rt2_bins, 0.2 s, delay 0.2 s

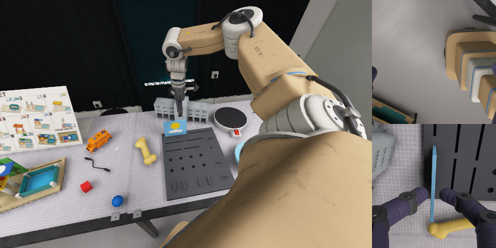R 434 -443 931, 0 0 -100, -77 64 0, 12, tips 0 -15 146, 0 14 146. L 404 359 1134, 0 0 -100, 0 -100 0, 126, tips 0 75 146, 0 -74 147. Base. Head -50 45. Camera 74 -62 1375, 45 -54 -71, -77 -64 0

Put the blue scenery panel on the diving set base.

0 128 127 128 128 128 128 230 128 128 128 128 128 128 128 127 128 128 128 128 0 128 128 128 128 128 128 128 128 128 128 128
